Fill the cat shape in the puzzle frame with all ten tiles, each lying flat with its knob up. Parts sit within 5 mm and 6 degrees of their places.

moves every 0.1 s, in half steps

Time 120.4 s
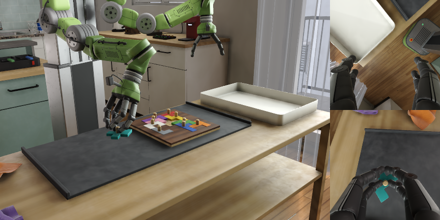C519 R460597493464584461430503571000t518493646i518506646m482513647r482488647e424535566 L553569663503599489400504506126t518574647i518426647m482426647r482574647e477531667

R526498536500540500500
R526498536500540500500
R527498535499540498500
R532500535499540498500
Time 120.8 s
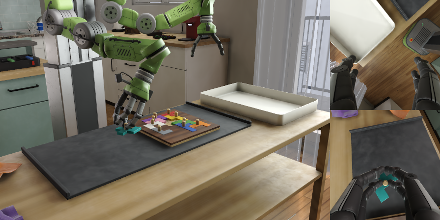C519 R466596500454584471453504588000t518493646i518506646m482513647r482488647e432533563 L553569663503599489400504506126t518574647i518426647m482426647r482574647e477531667

R535498533497540499500
R539498531499540498500
R538500529499540498500
R539500531500540500500
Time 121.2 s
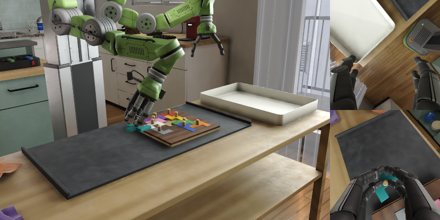C519 R472596506449584483476506597000t518493646i518506646m482513647r482488647e442529558 L553569663503599489400504506126t518574647i518426647m482426647r482574647e477531667

R535498533500540500500
R533496534499540498500
R533498534498540497500
R533498534498540497500
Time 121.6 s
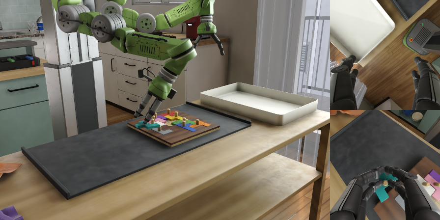C519 R481596514445584499508507599000t518493646i518506646m482513647r482488647e451526554 L553569663503599489400504506126t518574647i518426647m482426647r482574647e477531667

R537498532498540497500
R538496529498540497500
R539496531497540495500
R535496533497540495500
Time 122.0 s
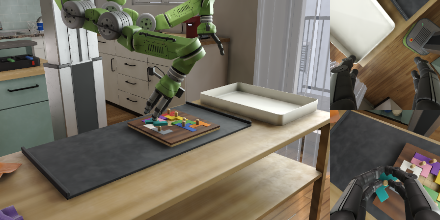C519 R489596521449585512536508593000t518493646i518506646m482513647r482488647e457524552 L553569663503599489400504506126t518574647i518426647m482426647r482574647e477531667

R530498536498538497500
R527498538499540498500
R523498540497540499500e509496499
R520498542497540499500e504496502
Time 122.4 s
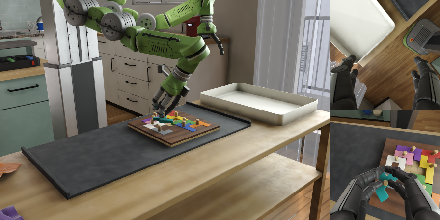C519 R496596529454586524560510579000t518493646i518506646m482513647r482488647e459524551 L553569663503599489400504506126t518574647i518426647m482426647r482574647e477531667

R518498543500540500500e499498503
R518500543500540500500e499506503
R519498540501540502500e499504503
R519498540501540502500e498510504
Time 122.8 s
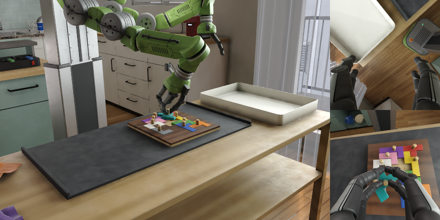C519 R501596538462585535580511559000t518493646i518506646m482513647r482488647e459525553 L553569663503599489400504506126t518574647i518426647m482426647r482574647e477531667

R517498541504540502500e493518504
R512500541504540502500t500502499e486528508
R506500543505538504500e480530509
R502500540504536502500e476532514
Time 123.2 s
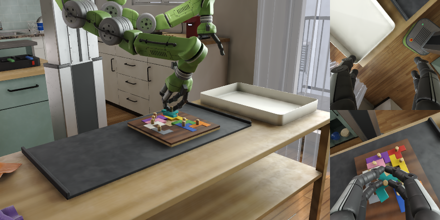C519 R504596546471584546593513535000t518493646i518506646m482513647r482488647e456530555 L553569663503599489400504506126t518574647i518426647m482426647r482574647e477531667

R499506538504532502500
R498514533503528501500
R498526524503520501500
R497536515503512501500
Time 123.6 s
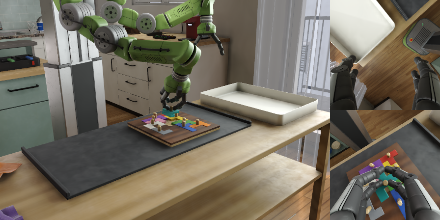C519 R505599553480583553598513517000t518493646i518506646m482513647r482488647e451537558 L553569663503599489400504506126t518574647i518426647m482426647r482574647e477531667

R500532507i500497499
R499522503
R497510499499500498500
Ri500496498
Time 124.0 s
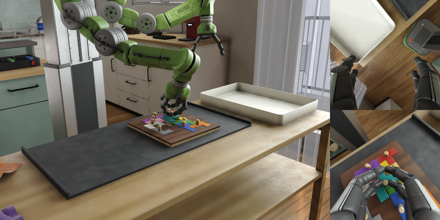C519 R505604554481582554598514515000t518493646i518506646m482513647r482488647e451539558 L553569663503599489400504506126t518574647i518426647m482426647r482574647e477531667

hold
hold
hold
hold
R498500501498502501500
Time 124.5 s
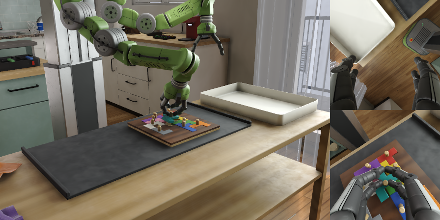C519 R505604554481582553598513515000t518493646i518506646m482513647r482488647e451539558 L553569663503599489400504506126t518574647i518426647m482426647r482574647e477531667

R498502504497504499500
R498506504
R498506501
R497506499
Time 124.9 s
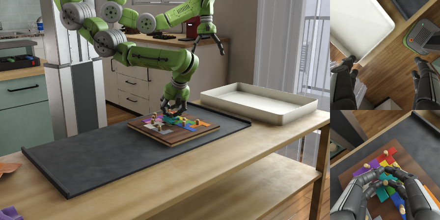C519 R505606555482583553598513513000t518493646i518506646m482513647r482488647e450540558 L553569663503599489400504506126t518574647i518426647m482426647r482574647e477531667

R497506499
R498506501
hold
R500500500
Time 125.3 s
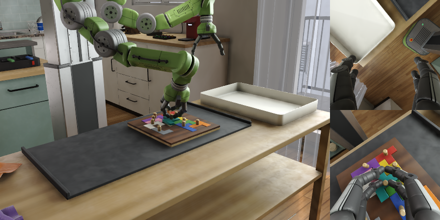C519 R506607555482583553598513513000t518493646i518506646m482513647r482488647e450540558 L553569663503599489400504506126t518574647i518426647m482426647r482574647e477531667

hold
R497502499500500496500
R494504501499500491500
R491504501499500487500
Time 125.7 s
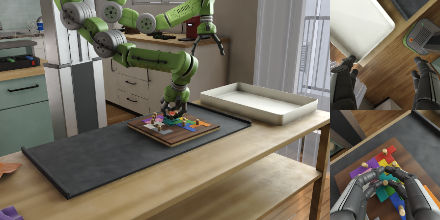C519 R506608555484584553599511513000t518493646i518506646m482513647r482488647e449541559 L553569663503599489400504506126t518574647i518426647m482426647r482574647e477531667

R491504501498500485500
R491504501499500487500
R491502501498500489500i500497499
R494500501
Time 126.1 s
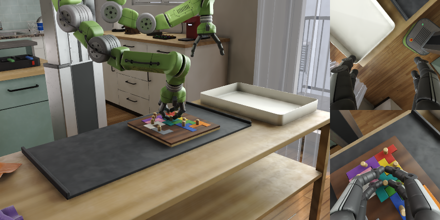C519 R504609554492585552599502513000t518493646i518506646m482513647r482488647e443546561 L553569663503599489400504506126t518574647i518426647m482426647r482574647e477531667

hold
hold
Ri500497498
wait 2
R497500499t500500499i500499499m500495498r500505498
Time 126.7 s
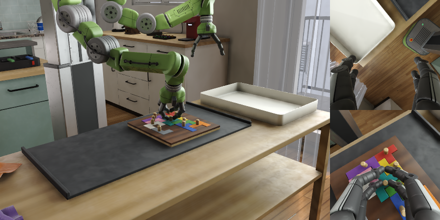C519 R504609555492585552599501513000t518493646i518506646m482513647r482488647e443546561 L553569663503599489400504506126t518574647i518426647m482426647r482574647e477531667

Rt500493500i500506500m500502499r500498499
Rt500485501i500515501m500509500r500491500
R498496501t500484501i500517501m500510500r500489500
R498486501m500509500r500490500
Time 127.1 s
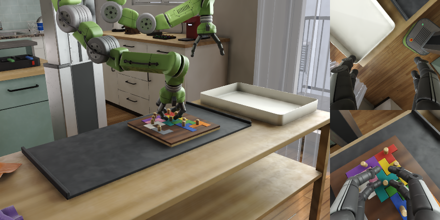C519 R504609555492585552599501513021t518480647i518518646m482519647r482482647e443546561 L553569663503599489400504506126t518574647i518426647m482426647r482574647e477531667

R498476501i500506500
R497460502501500497500
R492448502
R485436506
